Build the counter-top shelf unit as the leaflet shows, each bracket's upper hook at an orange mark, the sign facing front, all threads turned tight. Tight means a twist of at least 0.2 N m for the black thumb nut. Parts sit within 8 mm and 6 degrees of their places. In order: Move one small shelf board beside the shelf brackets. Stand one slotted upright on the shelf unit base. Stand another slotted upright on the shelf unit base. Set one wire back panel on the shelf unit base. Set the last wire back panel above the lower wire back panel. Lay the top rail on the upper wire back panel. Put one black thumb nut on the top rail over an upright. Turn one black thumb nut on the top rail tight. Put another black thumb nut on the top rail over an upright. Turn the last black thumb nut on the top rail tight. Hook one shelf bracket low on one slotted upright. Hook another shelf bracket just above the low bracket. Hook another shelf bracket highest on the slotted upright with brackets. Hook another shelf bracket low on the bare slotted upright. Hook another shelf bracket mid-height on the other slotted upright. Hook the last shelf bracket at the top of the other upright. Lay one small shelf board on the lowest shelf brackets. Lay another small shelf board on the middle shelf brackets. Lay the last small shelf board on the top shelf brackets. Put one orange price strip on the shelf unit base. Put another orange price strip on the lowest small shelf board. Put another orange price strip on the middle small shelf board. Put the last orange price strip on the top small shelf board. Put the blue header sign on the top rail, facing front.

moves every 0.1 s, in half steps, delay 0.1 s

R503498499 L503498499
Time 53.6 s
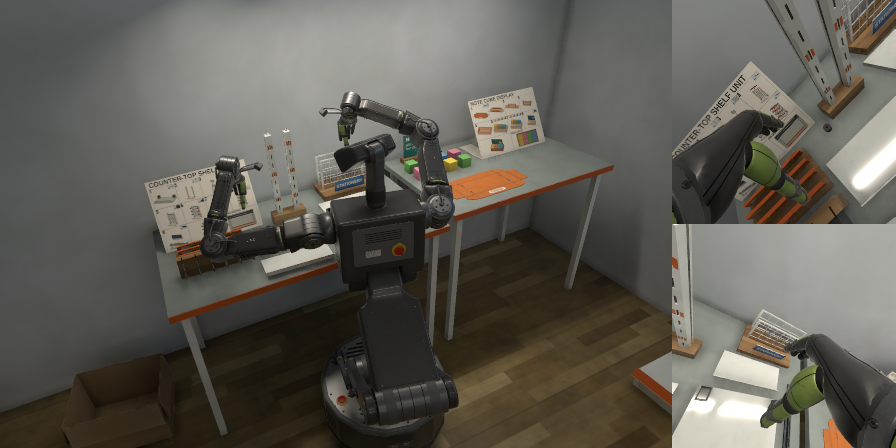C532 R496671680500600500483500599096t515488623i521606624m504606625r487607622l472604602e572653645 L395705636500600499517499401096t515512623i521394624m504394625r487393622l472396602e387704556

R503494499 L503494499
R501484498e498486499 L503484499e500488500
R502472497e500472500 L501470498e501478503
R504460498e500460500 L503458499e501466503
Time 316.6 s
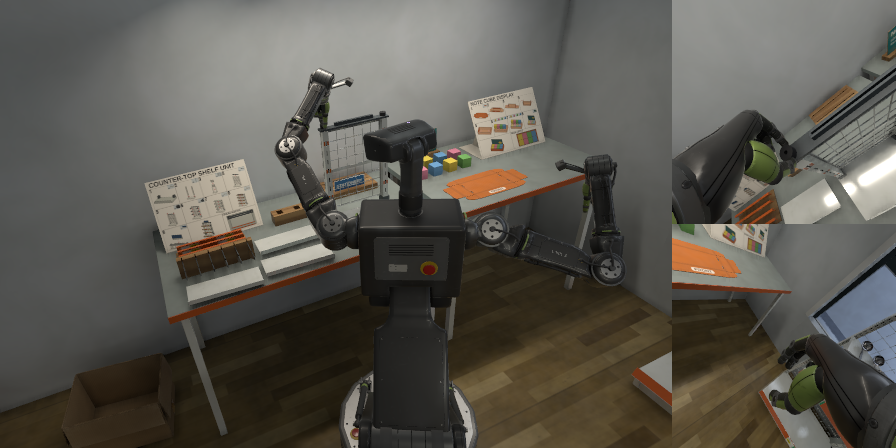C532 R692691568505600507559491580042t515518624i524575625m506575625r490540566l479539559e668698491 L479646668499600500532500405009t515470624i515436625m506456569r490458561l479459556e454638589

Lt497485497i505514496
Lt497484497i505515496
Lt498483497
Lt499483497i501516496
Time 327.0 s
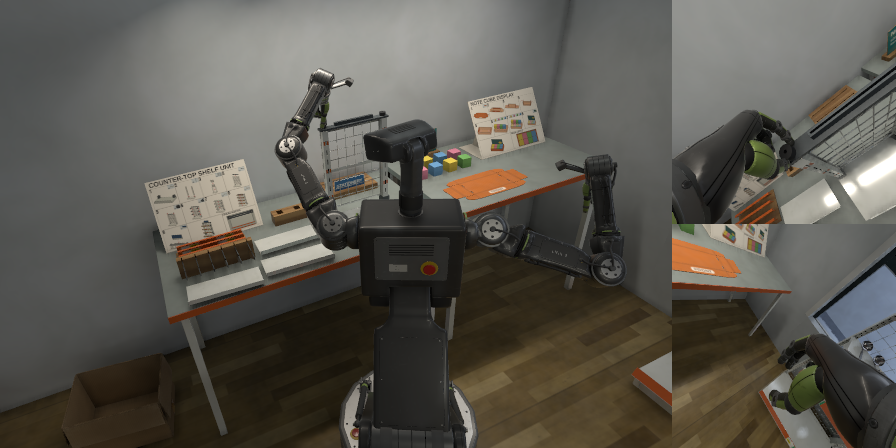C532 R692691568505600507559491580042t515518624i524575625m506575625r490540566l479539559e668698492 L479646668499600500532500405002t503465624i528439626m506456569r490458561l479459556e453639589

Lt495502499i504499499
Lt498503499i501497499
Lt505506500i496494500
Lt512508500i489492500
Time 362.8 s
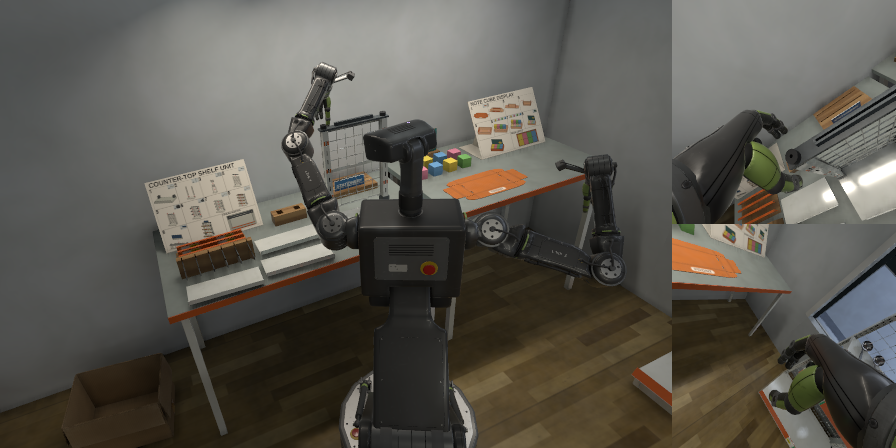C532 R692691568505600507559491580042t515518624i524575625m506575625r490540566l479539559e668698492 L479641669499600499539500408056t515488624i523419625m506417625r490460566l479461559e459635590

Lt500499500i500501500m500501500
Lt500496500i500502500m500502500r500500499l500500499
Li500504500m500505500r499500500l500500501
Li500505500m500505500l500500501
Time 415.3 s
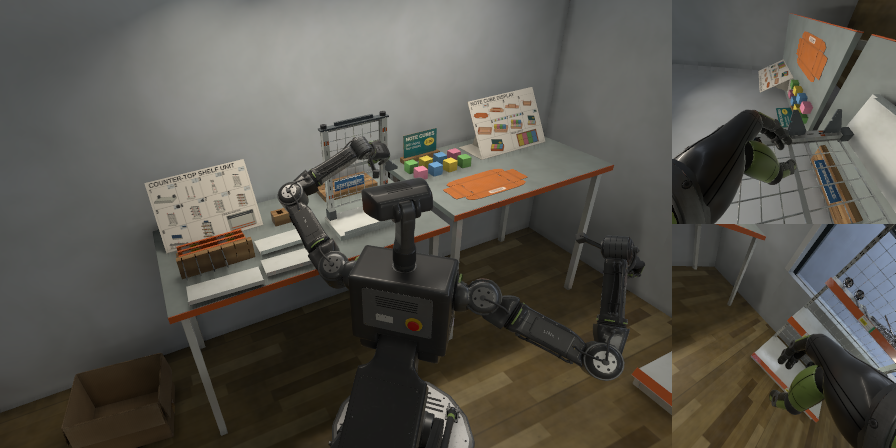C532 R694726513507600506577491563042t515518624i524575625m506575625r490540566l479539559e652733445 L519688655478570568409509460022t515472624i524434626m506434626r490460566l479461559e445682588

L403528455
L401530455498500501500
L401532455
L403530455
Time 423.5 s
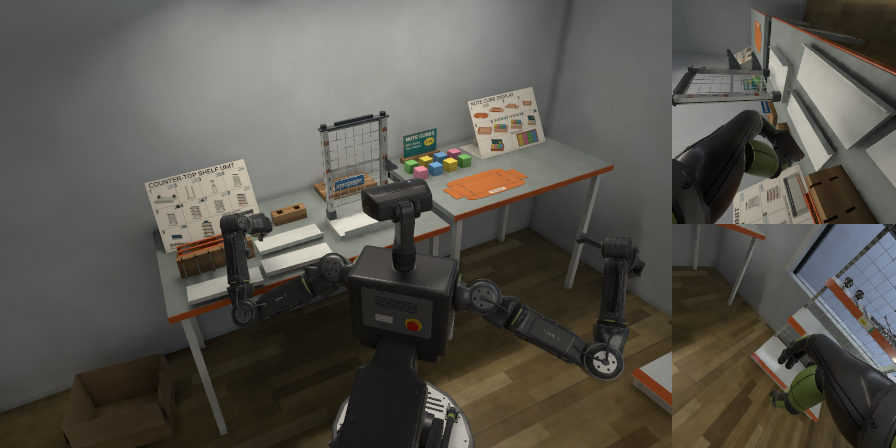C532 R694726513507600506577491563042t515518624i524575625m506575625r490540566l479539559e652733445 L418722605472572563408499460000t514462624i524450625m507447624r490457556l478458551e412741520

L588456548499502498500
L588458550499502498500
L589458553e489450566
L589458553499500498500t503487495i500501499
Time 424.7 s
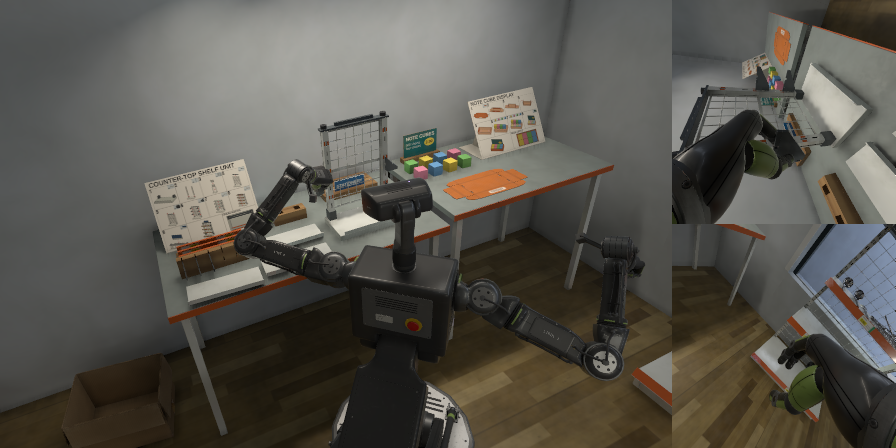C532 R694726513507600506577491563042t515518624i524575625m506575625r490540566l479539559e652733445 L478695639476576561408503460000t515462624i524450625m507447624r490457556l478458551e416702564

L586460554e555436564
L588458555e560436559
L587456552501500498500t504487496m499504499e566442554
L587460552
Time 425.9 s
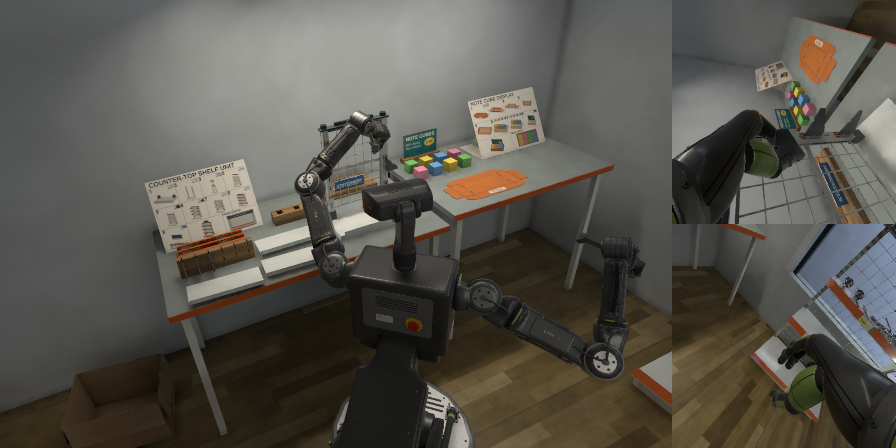C532 R694726513507600506577491563042t515518624i524575625m506575625r490540566l479539559e652733445 L534671671479579558409505460000t515462624i524450625m506447625r490457556l478458551e472671593

L563466541
L546476530
L522486517502500499500
hold
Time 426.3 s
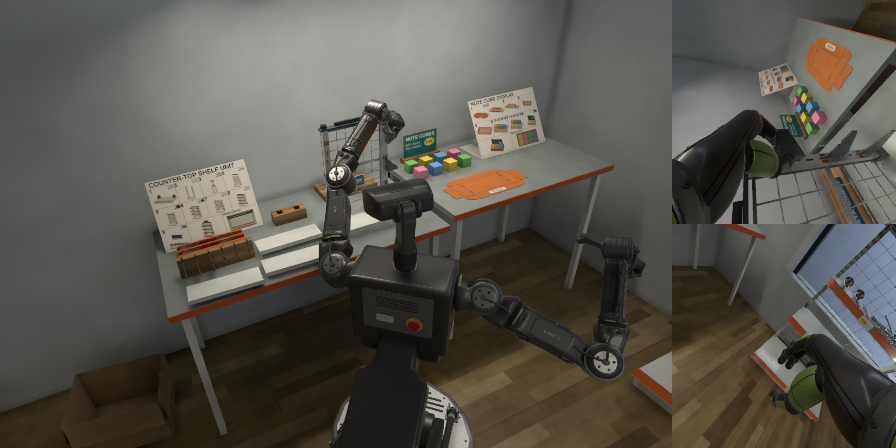C532 R694726513507600506577491563042t515518624i524575625m506575625r490540566l479539559e652733445 L545666677480579558409506460000t515462624i524450626m506447625r490457556l478458551e494668591

hold
Li500500499m500504498
hold
hold
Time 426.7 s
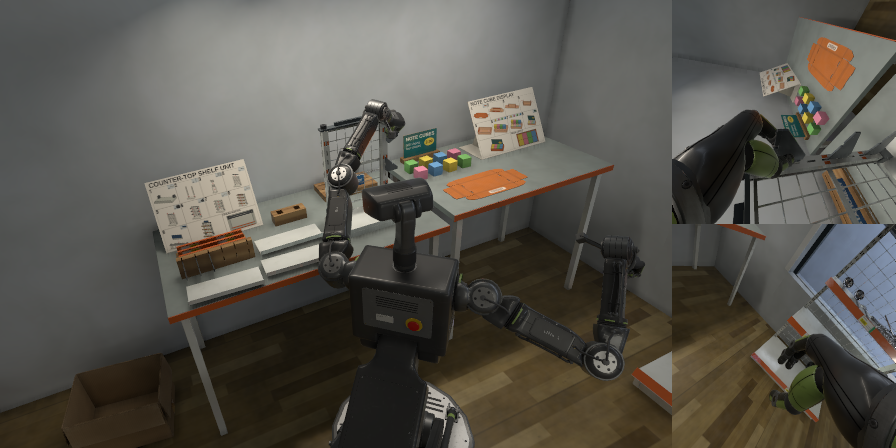C532 R694726513507600506577491563042t515518624i524575625m506575625r490540566l479539559e652733445 L545666678480579559409506460000t515462624i524450626m506447625r490457556l478458551e494668591

hold
hold
L494498498
hold
L494498498
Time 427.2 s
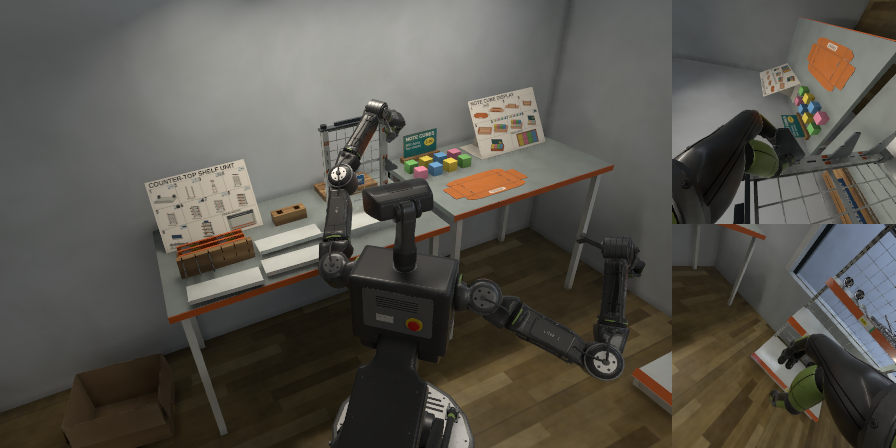C532 R694726513507600506577491563042t515518624i524575625m506575625r490540566l479539559e652733445 L545666677480578559409506460000t515462624i524450626m506447625r490457556l478458551e493668591

hold
hold
L500502506498496499500
L503506511499492498500
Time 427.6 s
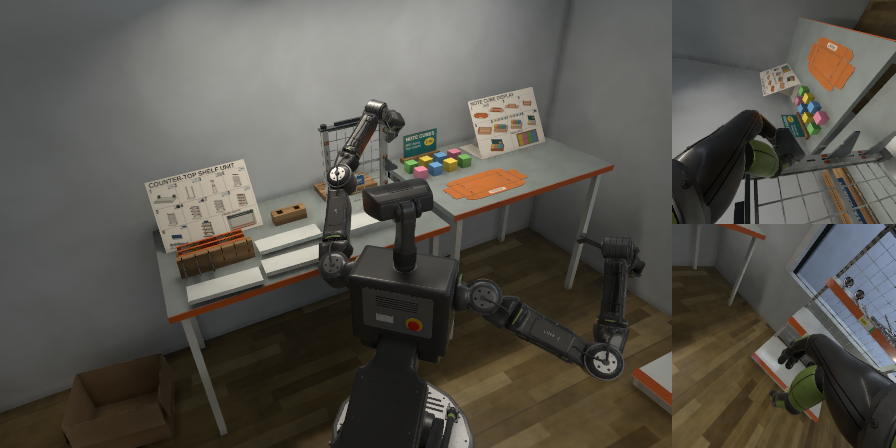C532 R694726513507600506577491563042t515518624i524575625m506575625r490540566l479539559e652733445 L544666677480579558409507460000t515462624i524450626m506447625r490457556l478458551e494668591

L504506516501492498500
L497502516501494498500
L497500510
hold
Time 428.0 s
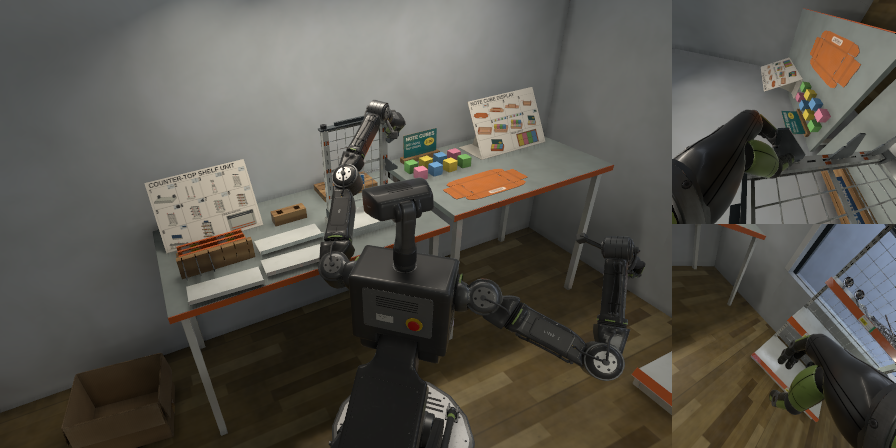C532 R694726513507600506577491563042t515518624i524575625m506575625r490540566l479539559e652733445 L545667681478579557411508455000t515462624i524450626m506447625r490457556l478458551e499668591

hold
hold
hold
L496500501502500501500
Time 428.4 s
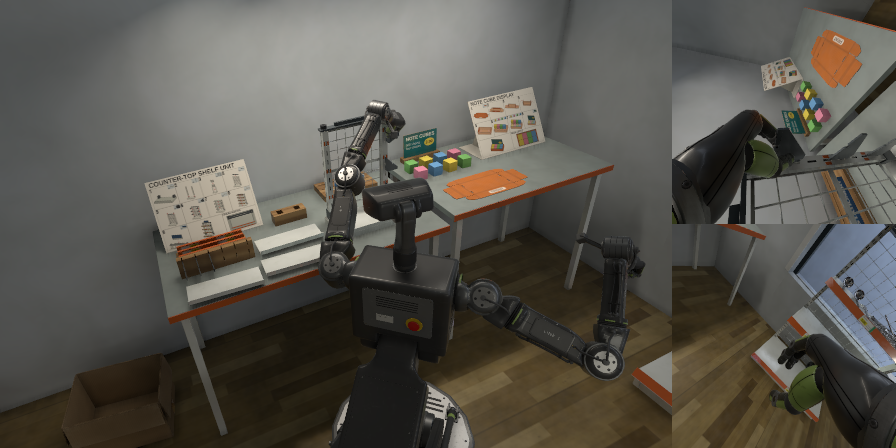C532 R694726513507600506577491563042t515518624i524575625m506575625r490540566l479539559e652733445 L545667681478579557411508455000t515462624i524450626m506447625r490457556l478458551e499668591

L495500503
L494500505
L497498503
L499498502t502486495m499505497
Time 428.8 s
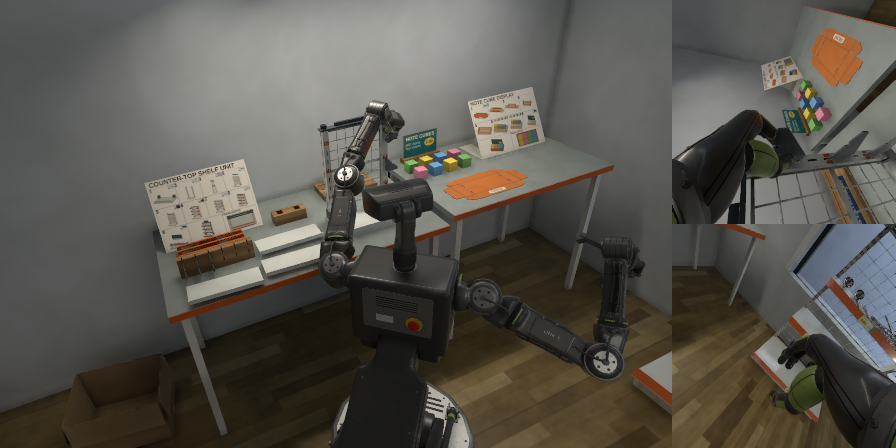C532 R694726513507600506577491563042t515518624i524575625m506575625r490540566l479539559e652733445 L545667682478579558411508455000t515462624i524449626m506447625r490457556l478458551e499668591

L501498502
hold
L499498502
L496498501m500503498
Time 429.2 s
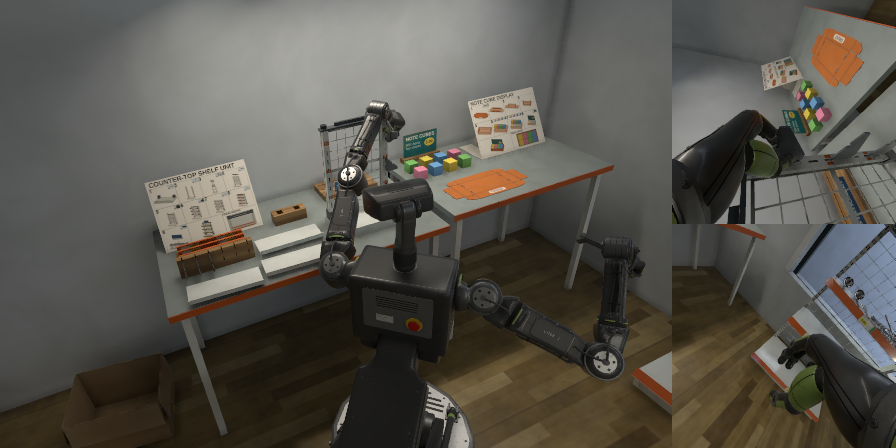C532 R694726513507600506577491563042t515518624i524575625m506575625r490540566l479539559e652733445 L545667682478579558411508455000t515462624i524449626m506448624r490457556l478458551e502668590

L490498497
L488498497
L492498498499502498500
L498496499
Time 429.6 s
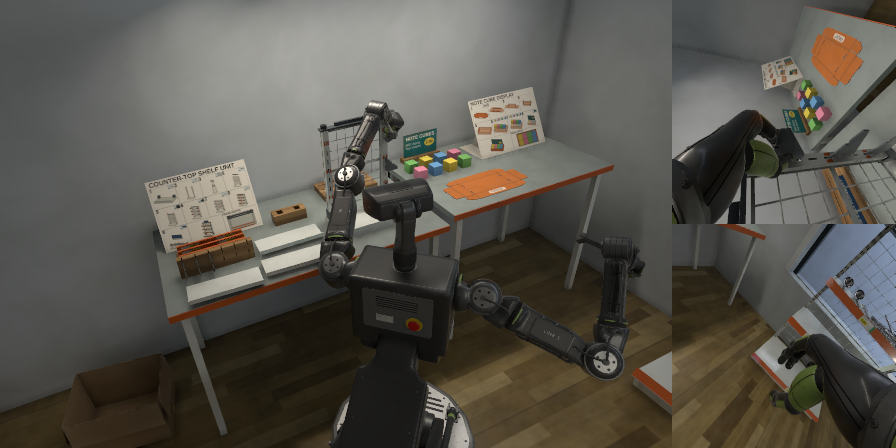C532 R694726513507600506577491563042t515518624i524575625m506575625r490540566l479539559e652733445 L544667682479579557411508456000t515461624i524449626m506447624r490457556l478458551e499668591

L501496502498500499500
L503498503e553494482
Le532498489
L496498501e498500501
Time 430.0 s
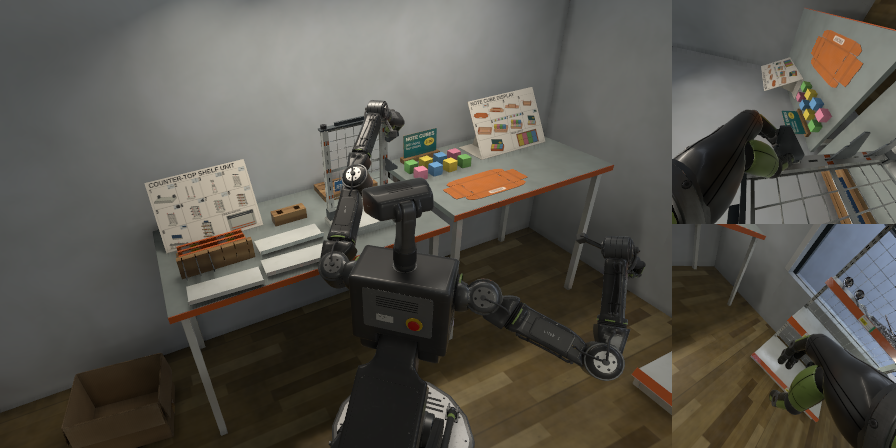C532 R694726513507600506577491563042t515518624i524575625m506575625r490540566l479539559e652733445 L545667682479579557411508456000t515462624i524449626m506447624r490457556l478458551e507667588

L496500501502500501500e463506514
L493502502506500502500e444508521
L496504501507500504500
L498502499507500504500
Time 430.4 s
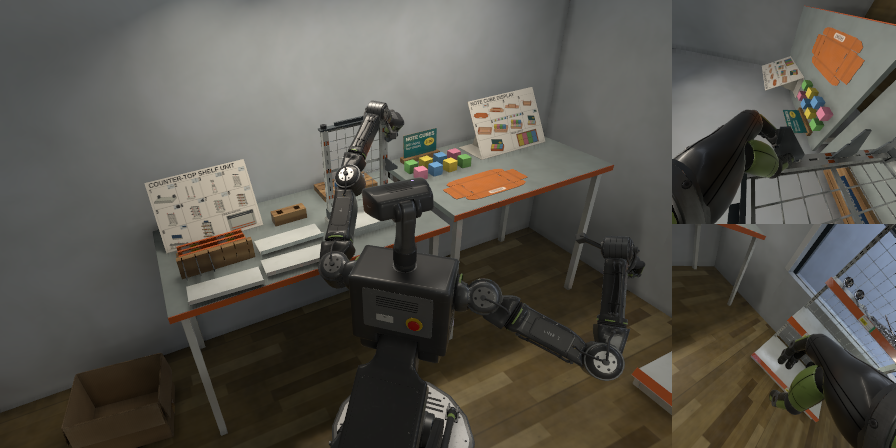C532 R694726513507600506577491563042t515518624i524575625m506575625r490540566l479539559e652733445 L544668683477577560411508456000t515462624i524449626m506447624r490457556l478458551e498669592

L502500501506500502500
L498500501
L494500500502500501500
hold
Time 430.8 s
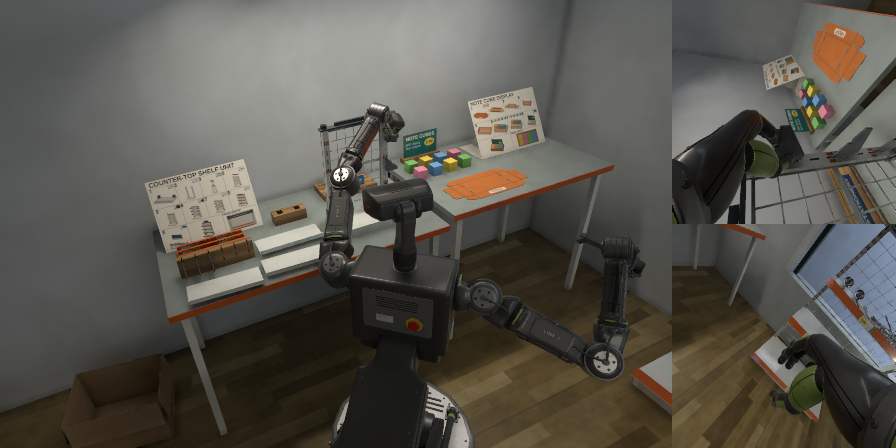C532 R694726513507600506577491563042t515518624i524575625m506575625r490540566l479539559e652733445 L544668683476575562411508456000t515462624i524449626m506447624r490457556l478458551e494670593

L496500501504500501500
hold
L498500499
hold
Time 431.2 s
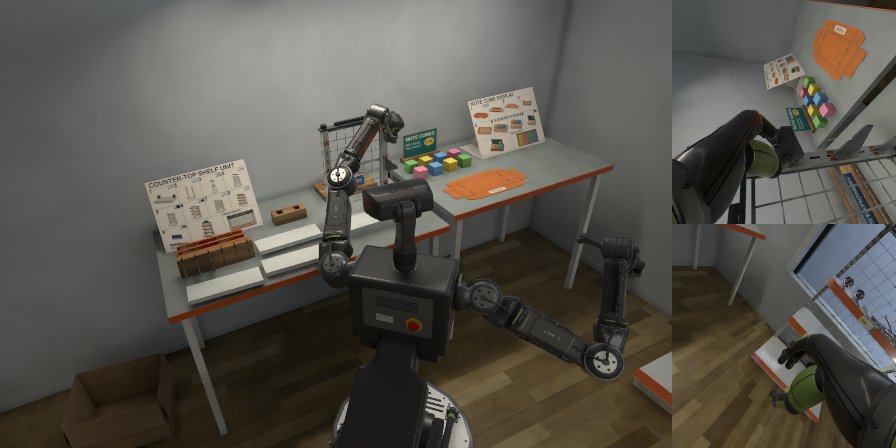C532 R694726513507600506577491563042t515518624i524575625m506575625r490540566l479539559e652733445 L544668683476574563411508456000t515462624i524449626m506447624r490457556l478458551e493670593

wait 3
L498498501498500499500
L497498503492500498500
L497500503490502497500
L496502505494502498500
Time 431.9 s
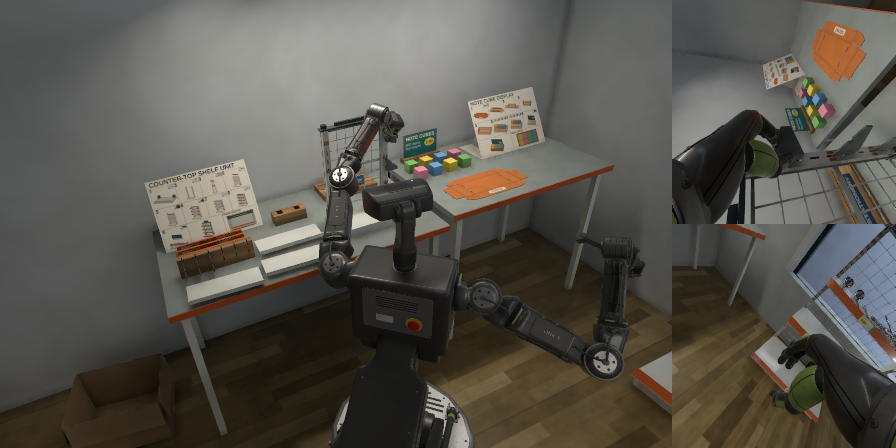C532 R694726513507600506577491563042t515518624i524575625m506575625r490540566l479539559e652733445 L544668683477576560411507456000t515462624i524449626m506447624r490457556l478458551e498669592

L494500507
L491498508i499502499m500503499
L491498508e537496488
L494500507e528498489
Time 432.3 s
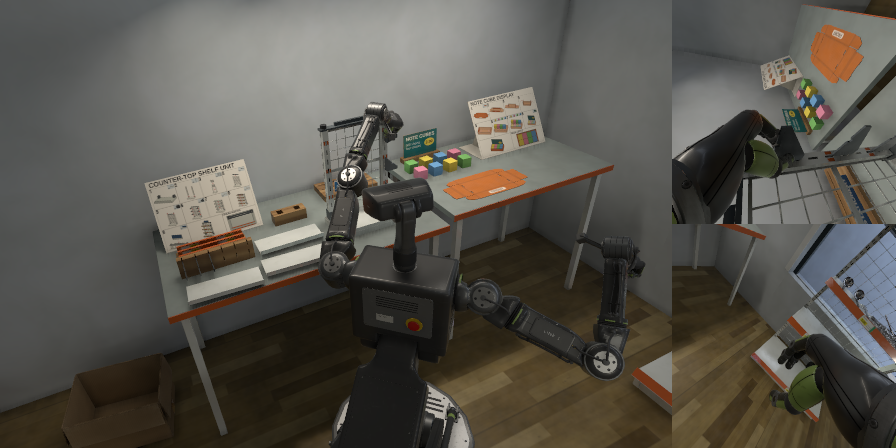C532 R694726513507600506577491563042t515518624i524575625m506575625r490540566l479539559e652733445 L543669685477577559410507457000t515461624i524449626m506447624r490457556l478458551e505669590

Le507500498
L495502503
L494504505502498501500
L495506503
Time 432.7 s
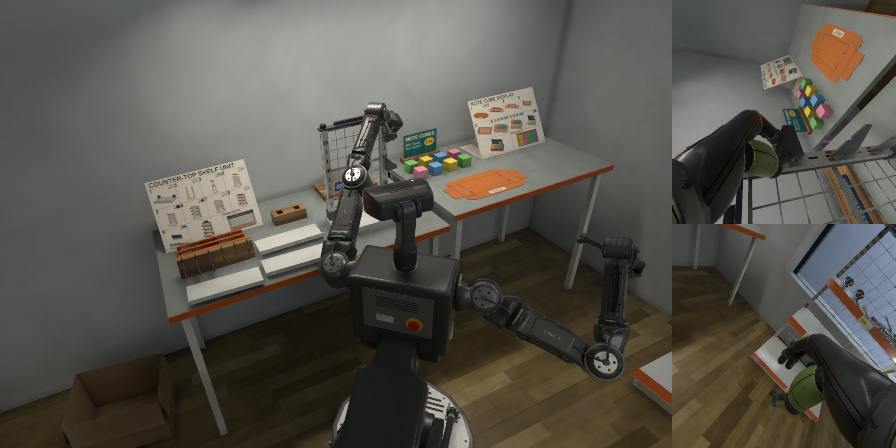C532 R694726513507600506577491563042t515518624i524575625m506575625r490540566l479539559e652733445 L543669685477577560410507456000t516461624i524449626m506447624r490457556l478458551e503669591

L496508501504500501500
L499510498506502502500
L499512496508502502500
L500510494
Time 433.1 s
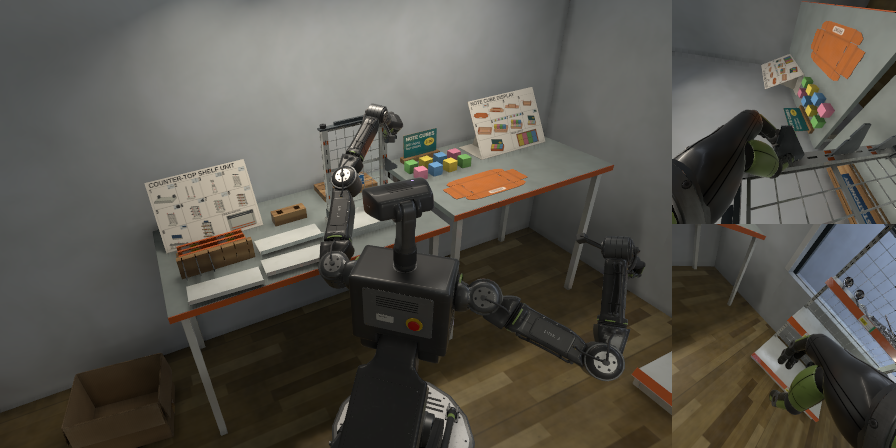C532 R694726513507600506577491563042t515518624i524575625m506575625r490540566l479539559e652733445 L543670685476574562410508457000t516461624i524449626m506447625r490457556l478458551e492671594

L499506496
hold
hold
hold
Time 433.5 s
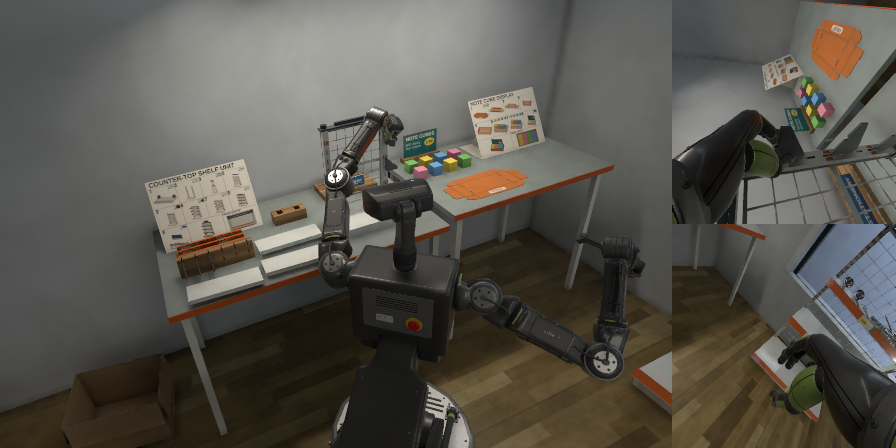C532 R694726513507600506577491563042t515518624i524575625m506575625r490540566l479539559e652733445 L544671684476573564410508457000t515461624i524449626m506447625r490457556l478458551e490672594

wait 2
Lt501494498i500501500m500502499
Lt501500500i500499500m500501500
Lt500502500i500498501m500498500
Lt500504500i500494501m500496500
Lt500510500i500485500m500488500r500501502l500501501
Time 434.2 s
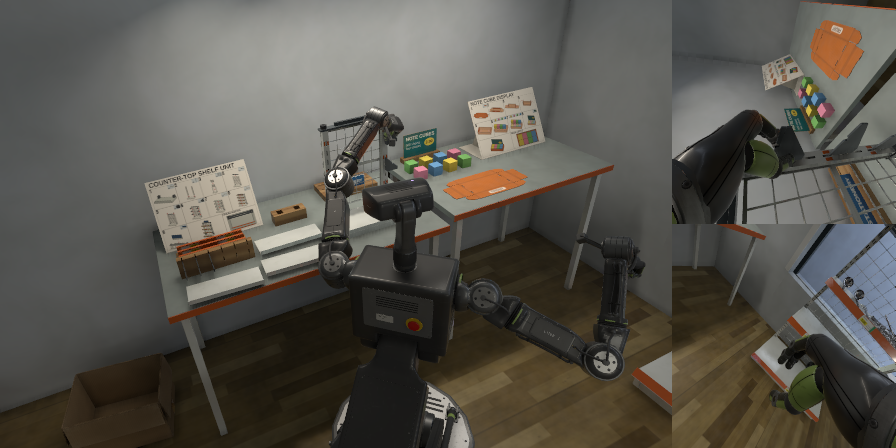C532 R694726513507600506577491563042t515518624i524575625m506575625r490540566l479539559e652733445 L544671684476574564410508457001t515464624i524448626m506446625r490457556l478458551e490672594

Lt500512500i500486498m500490500r500502506l501503503
Lt500506500i500488499r500501504l500501504
Li500495499r500503504l500501503
Li500499500r500501505l500499504
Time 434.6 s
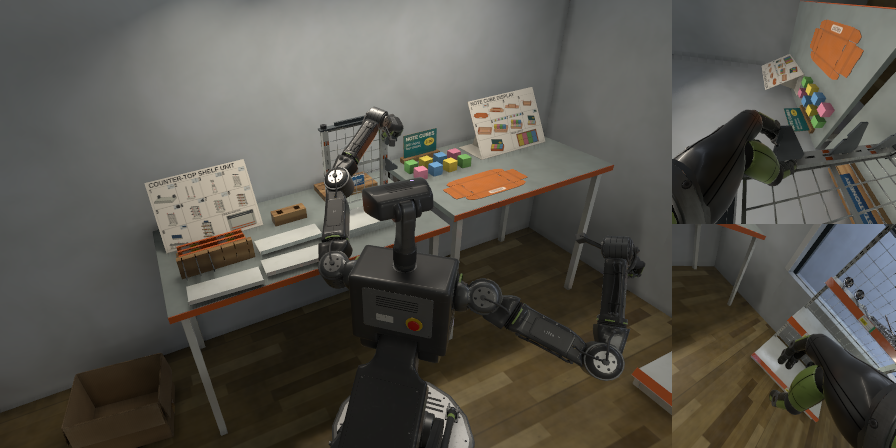C532 R694726513507600506577491563042t515518624i524575625m506575625r490540566l479539559e652733445 L543671684476574563410508457024t515473624i524433626m506435625r490459560l478460554e490672595

Lm500500501l501501505
L500492492i500501500l501501504
L506478481r500500502
L508464471r500500501
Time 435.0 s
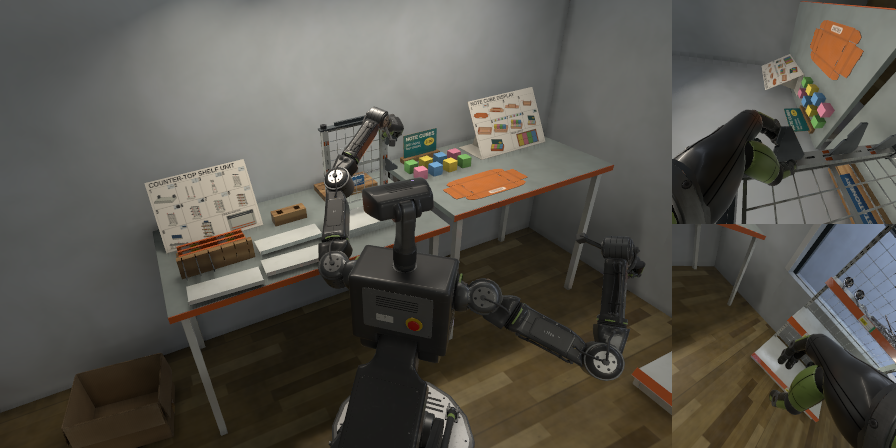C532 R694726513507600506577491563042t515518624i524575625m506575625r490540566l479539559e652733445 L544669682476573564410508457022t515472624i524435625m506435626r490460565l479461559e490671594

L512458466
L512450460
L513440454
L492442448
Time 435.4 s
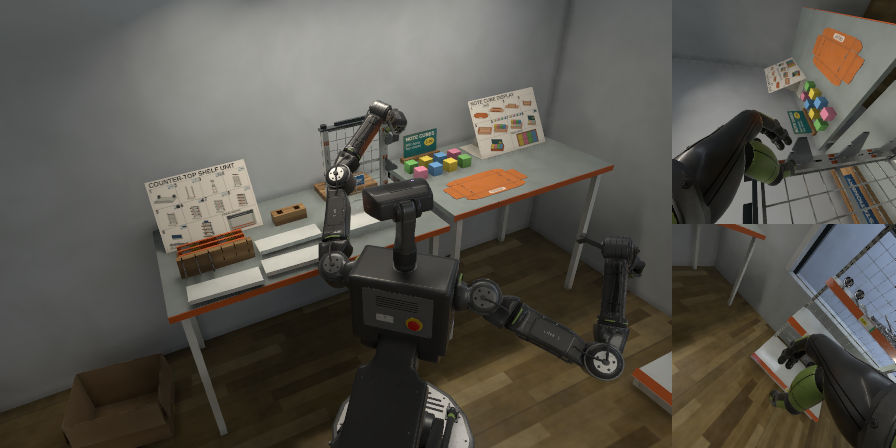C532 R694726513507600506577491563042t515518624i524575625m506575625r490540566l479539559e652733445 L547661675476573564410508457022t515472624i524435625m506435626r490460566l479461559e493665590

L453464445e431478488
L419494450499500502500e385496496
L404518451e374514497
L403532453e375526493
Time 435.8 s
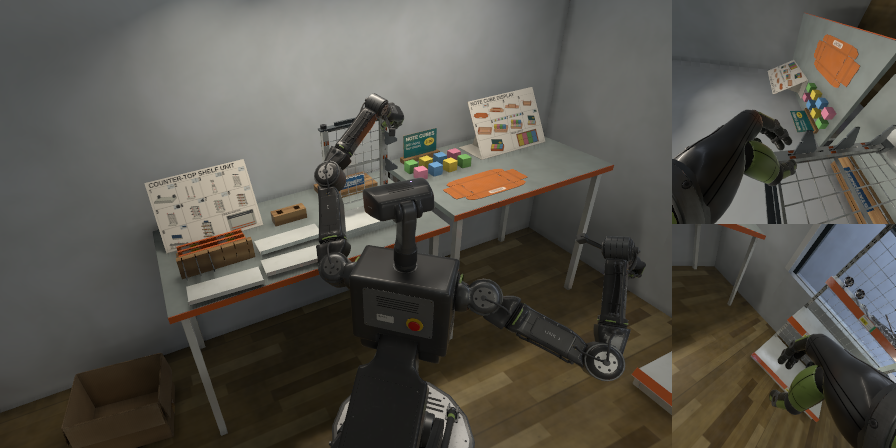C532 R694726513507600506577491563042t515518624i524575625m506575625r490540566l479539559e652733445 L533656663475573564410507457022t515472624i524435625m506435626r490460566l479461559e472664588

L405538454498502501500
L407540454
L406544456
L404544456
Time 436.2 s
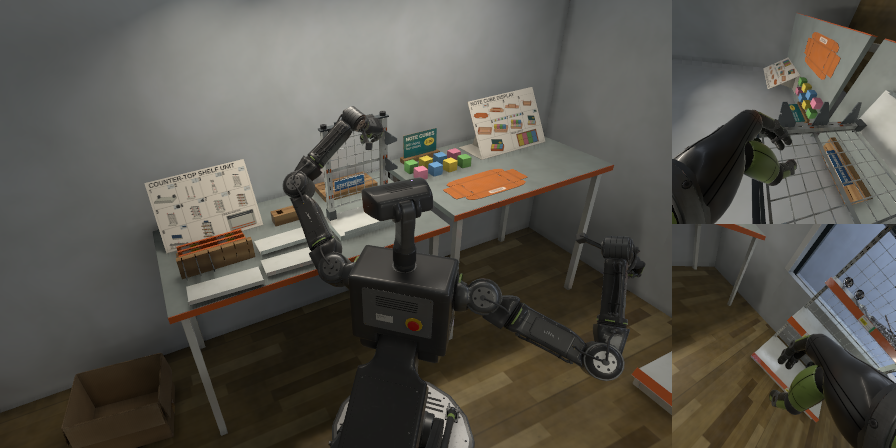C532 R694726513507600506577491563042t515518624i524575625m506575625r490540566l479539559e652733445 L516662654476573564409507458022t515472624i524435625m506435626r490460566l479461559e449673585

L404546456498500501500
L406544456
L406544456
L408544457498500501500e427556450
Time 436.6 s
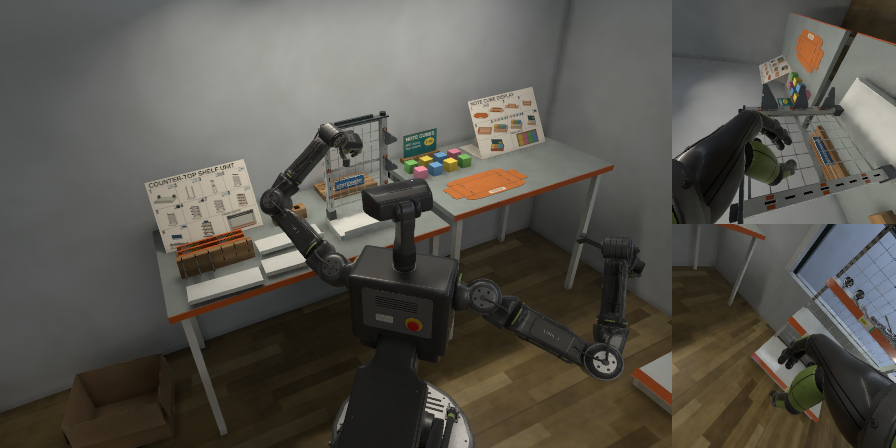C532 R694726513507600506577491563042t515518624i524575625m506575625r490540566l479539559e652733445 L496672644475572564409506458022t515472624i524435625m506435626r490460566l479461559e430685577

L408544457e434556446
L408542457499500502500
L408542459
L410542459
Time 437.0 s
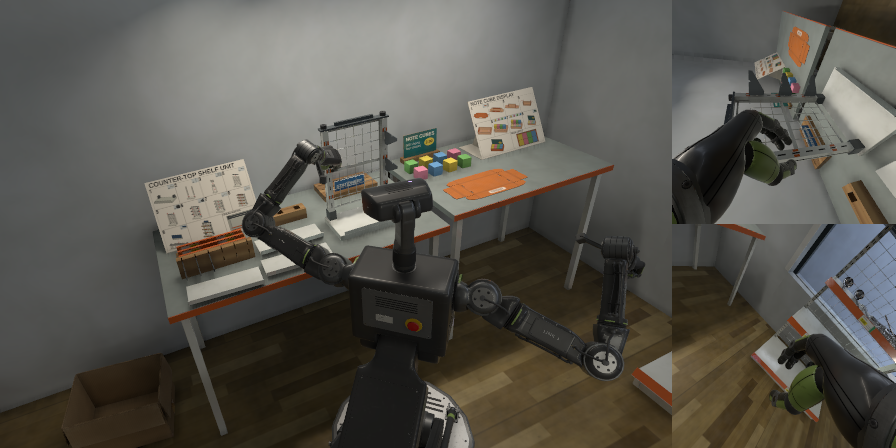C532 R694726513507600506577491563042t515518624i524575625m506575625r490540566l479539559e652733445 L476681634475572565409505458022t515472624i524435625m506435626r490460566l479461559e417698565

L410544457498500501500
L410544458
L410542458499500502500
L410542458
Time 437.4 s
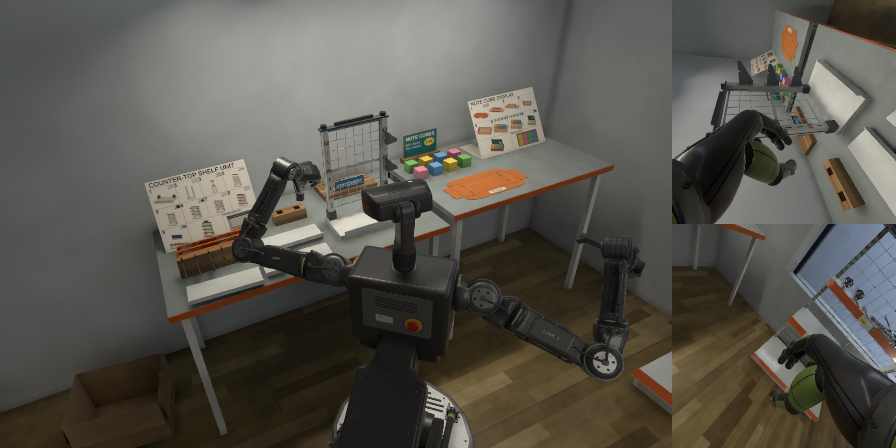C532 R694725513507600506577491563042t515518624i524575625m506575625r490540566l479539559e652733445 L456690624474572564409505458022t515472624i524435625m506435626r490460566l479461559e410714551

L410542459499500502500e490568447
L410542459
L410544457498500501500
L410544458497500503500
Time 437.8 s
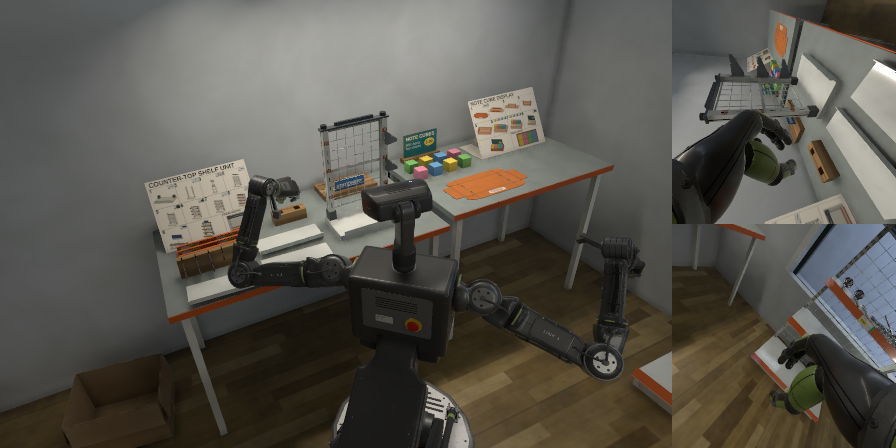C532 R694725513507600506577491563042t515518624i524575625m506575625r490540566l479539559e652733445 L436699615474572565409504459022t515472624i524435625m506435626r490460566l479461559e408728539

L410542457
L410542457e509546461
L412544458499500502500
L412546460e508528450
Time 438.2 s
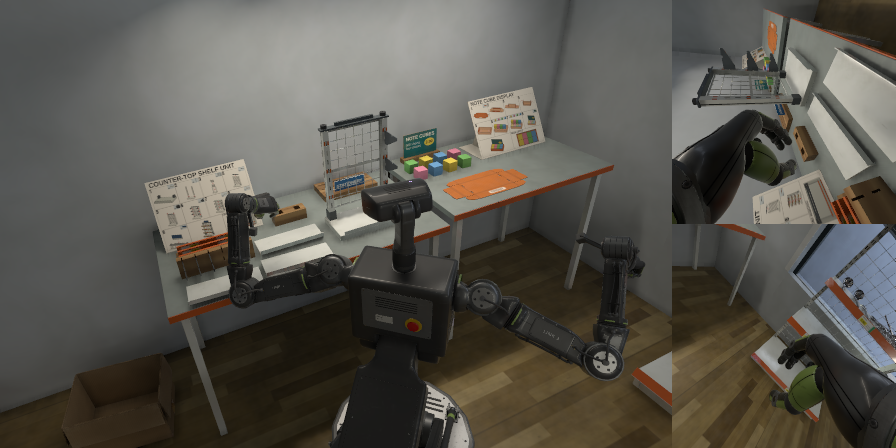C532 R694725513507600506577491563042t515518624i524575625m506575625r490540566l479539559e652733445 L414710604473571565409503459022t515472624i524435625m506435626r490460566l479461559e410738530

L412546458e504512437
L410546458499498502500e505508439
L410546458e505506454
L412548458499500502500e505498454
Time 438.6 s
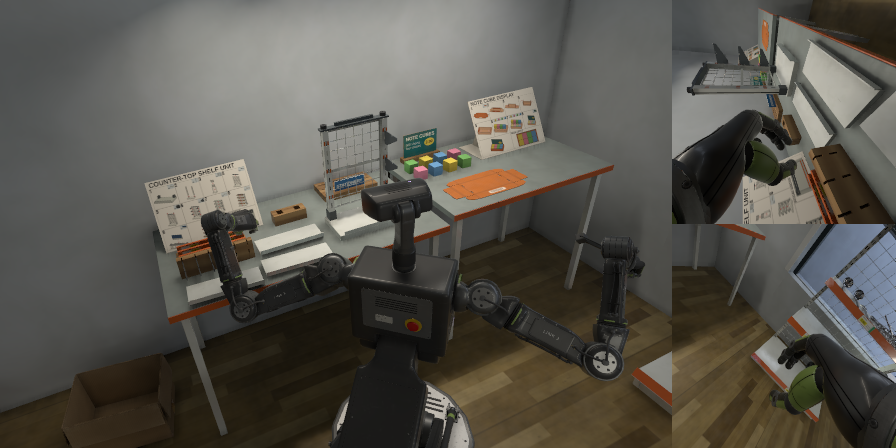C532 R694725513507600506577491563042t515518624i524575625m506575625r490540566l479539559e652733445 L394720594473571565409502459022t515472624i524435625m506435626r490460566l479461559e411740518

L416550459499500504500e503496459
L418552460
L421558463
L434554469
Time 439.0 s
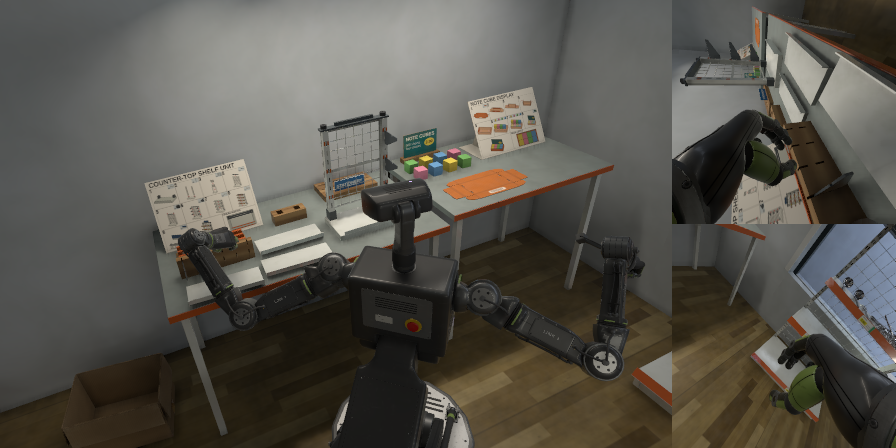C532 R694726513507600506577491563042t515518624i524575625m506575625r490540566l479539559e652733445 L378730586472571565409501460022t515472624i524435625m506435626r490460566l479461559e412740512

L451544475499498502500
L471526485
L487510494
hold
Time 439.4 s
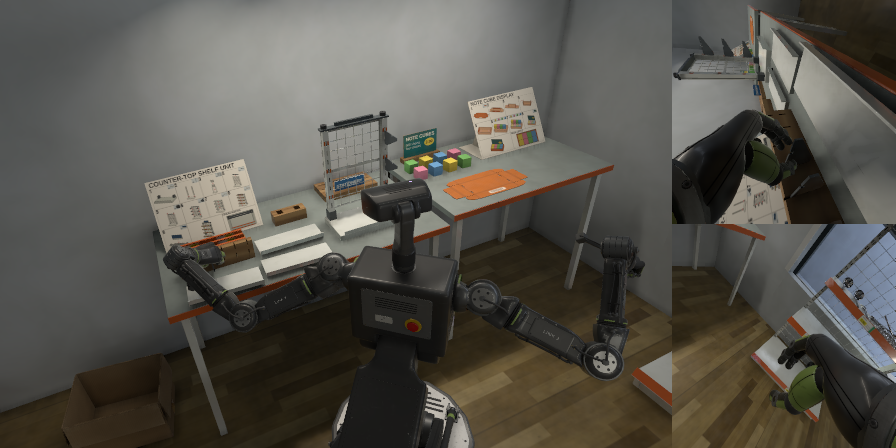C532 R694725513507600506577491563042t515518624i524575625m506575625r490540566l479539559e652733445 L368738581472571565409501459022t515472624i524435625m506435626r490460566l479461559e412740511

hold
hold
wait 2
L505498504
hold
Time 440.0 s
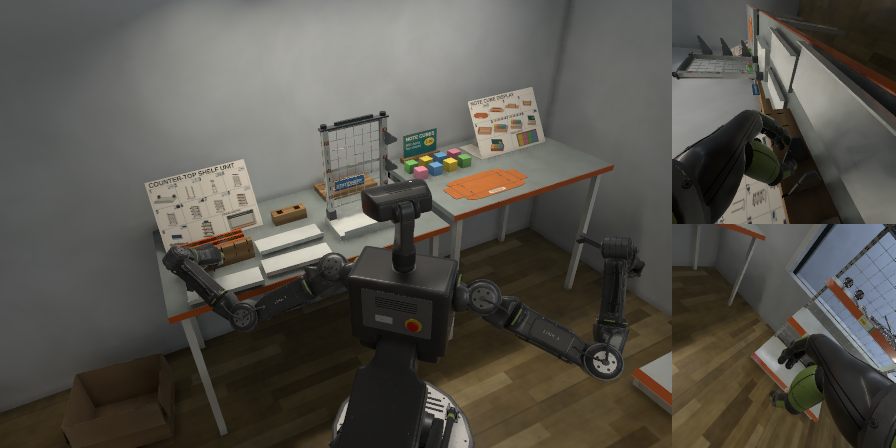C532 R694725513507600506577491563042t515518624i524575625m506575625r490540566l479539559e652733445 L368738581471571564409500459022t515472624i524435625m506435626r490460566l479461559e412740511

hold
hold
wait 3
L497508516499502502500
L494516527
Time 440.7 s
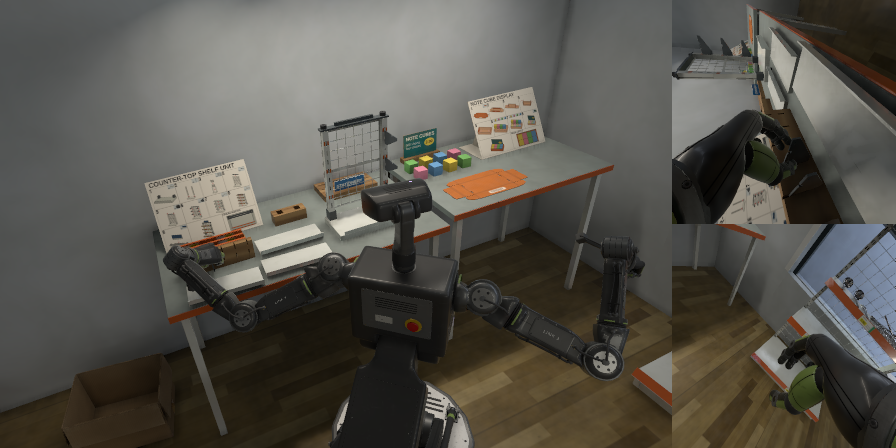C532 R694725513507600506577491563042t515518624i524575625m506575625r490540566l479539559e652733445 L368738582471571564409500459022t515472624i524435625m506435626r490460566l479461559e412740512

L491522533499502502500
L491522531499502504500
L492520527499502502500
L494516519
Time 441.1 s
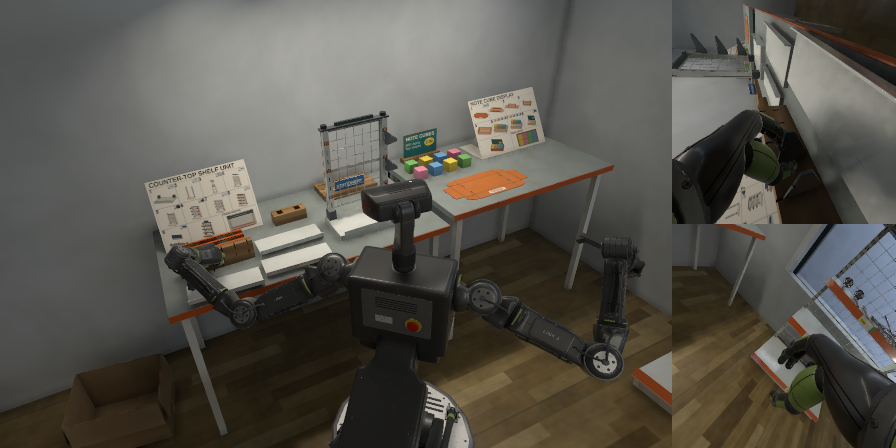C532 R694725513507600506577491563042t515518624i524575625m506575625r490540566l479539559e652733445 L366743588471571565408498461022t515472624i524435625m506435626r490460566l479461559e411740516

L497510512
hold
hold
Lt500496500i500505500m500506500
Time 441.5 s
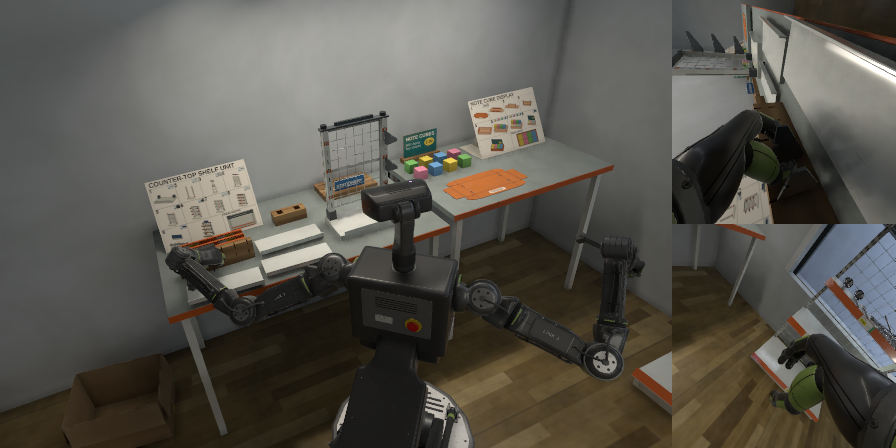C532 R694725513507600506577491563042t515518624i524575625m506575625r490540566l479539559e652733445 L365745590471571565408498461022t515472624i524435625m506435626r490460566l479461559e411740517

L502498501
Lt500496500i500505500m500506500
Lt500496500i500505500m500506500
Lt500496500i500505500m500506500
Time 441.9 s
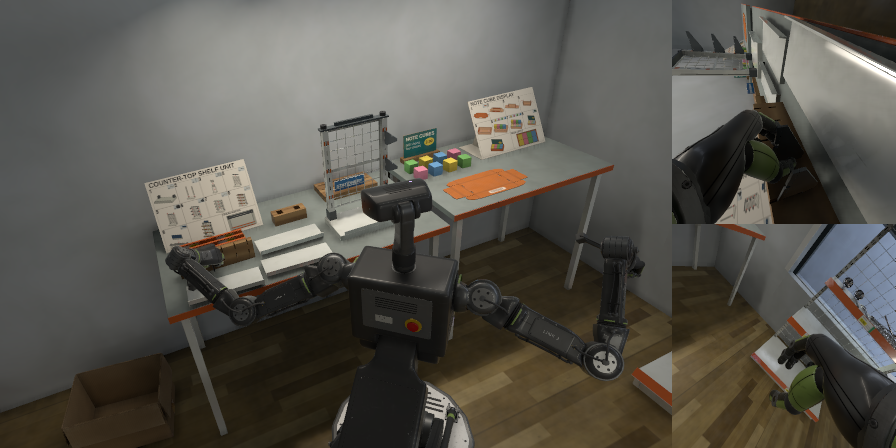C532 R694725513507600506577491563042t515518624i524575625m506575625r490540566l479539559e652733445 L366745590471571565408498461011t515468624i524440626m506442626r490460566l479461559e411740517

Li500506500m500506499
Lt499496500i500506500m500505499
Lt499496500i500506499m500501499
Lt500496500i500504500
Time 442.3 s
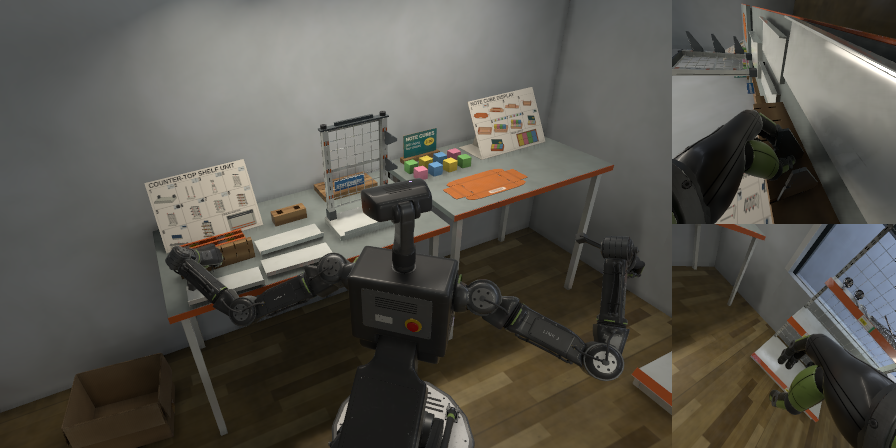C532 R694725513507600506577491563042t515518624i524575625m506575625r490540566l479539559e652733445 L366745590471571565408498461001t515464625i524448626m506447625r490460566l479461559e411740517

Lt500498499i500502499m500502499
Lt501494498i499503499m500504499r500499499l500500499
Lt501490496i498506497m500506498r500500497l500500497
Lt501489496i498505498l501500497
